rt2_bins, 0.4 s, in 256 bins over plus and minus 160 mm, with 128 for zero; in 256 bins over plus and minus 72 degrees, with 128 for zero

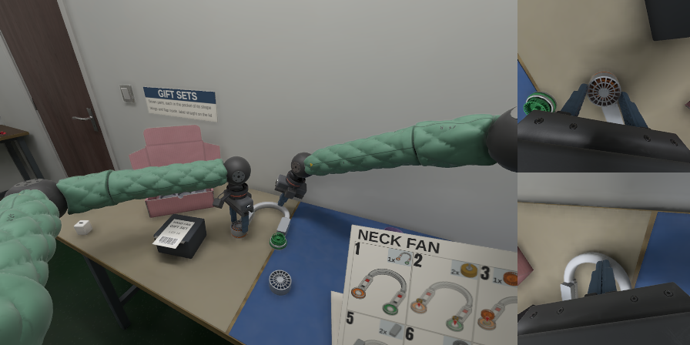R 852 236 38, 10 38 -92, 30 -89 -33, 0. L 669 332 41, 0 0 -100, 48 87 0, 58. Base. Camera 147 40 551, 82 34 -46, 38 -92 0

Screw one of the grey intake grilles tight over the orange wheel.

0 128 128 128 128 128 128 243 127 128 128 128 128 127 85 128 128 128
